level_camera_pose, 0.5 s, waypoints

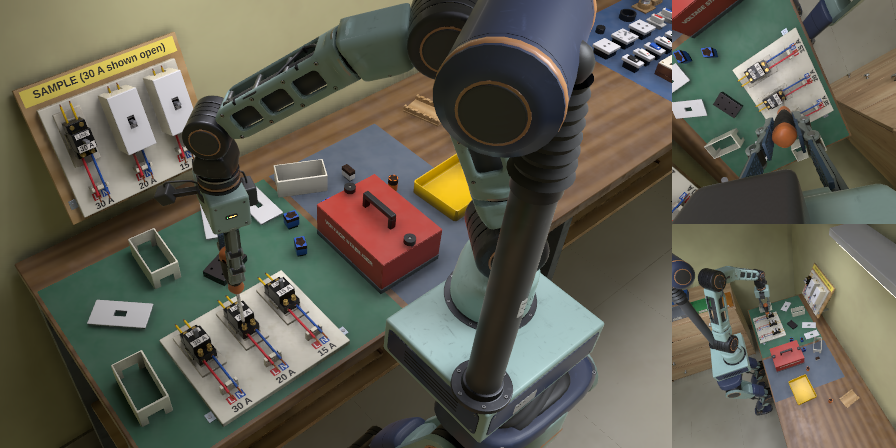R -164 901 794, 1 100 0, 40 0 -92, 32. Base. Camera 1920, 0 71 70, 100 -1 0
R459725449501600500540500408032 B500500500

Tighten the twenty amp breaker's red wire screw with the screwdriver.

R459723448500600500584500446000
